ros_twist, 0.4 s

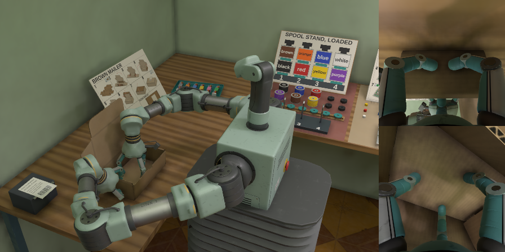R 506 -18 817, 0 1 -100, 1 100 1, 85, tips 0 -50 147, 44 25 147, -44 26 147. L 502 117 830, 0 -57 -82, 87 41 -28, 28, tips 0 21 129, 16 -8 128, -23 -14 131. Base. Camera -235 1002 1817, 37 -76 -54, -90 -43 -1

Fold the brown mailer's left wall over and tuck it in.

right_twist: {linear: {x: 0.000, y: 0.000, z: 0.000}, angular: {x: 0.00, y: 0.00, z: 0.00}}
right_gripper: {position: 0.090}
right_thumb: {thumb_x: 0.000, thumb_y: 0.000, thumb_z: 0.000}
right_index: {index_x: 0.000, index_y: 0.000, index_z: 0.000}
right_middle: {middle_x: 0.000, middle_y: 0.000, middle_z: 0.000}
left_twist: {linear: {x: 0.001, y: 0.003, z: -0.022}, angular: {x: 0.00, y: 0.00, z: 0.00}}
left_gripper: {position: 0.007}
left_thumb: {thumb_x: 0.000, thumb_y: -0.005, thumb_z: -0.001}
left_index: {index_x: -0.007, index_y: 0.004, index_z: -0.003}
left_middle: {middle_x: 0.006, middle_y: 0.004, middle_z: -0.004}
cmd_vel: {linear: {x: 0.000, y: 0.000}, angular: {z: 0.000}}
